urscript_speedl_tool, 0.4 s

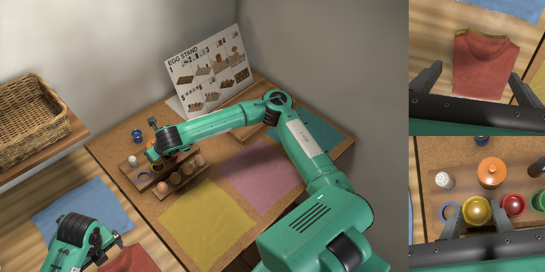R -173 955 664, -33 88 34, 72 0 69, 45. L -280 901 268, 0 100 -1, 72 0 69, 110. Base. Camera 1070, 1 79 62, 100 -1 0

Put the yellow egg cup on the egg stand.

speedl(in_tool([-0.016, 0.001, 0.027, 0.00, 0.00, 0.00]), a=5) # right
rq_move(166) # right
speedl(in_tool([0.000, 0.000, 0.000, 0.00, 0.00, 0.00]), a=5) # left
rq_move(0) # left
set_base([0.000, 0.000, 0.000])
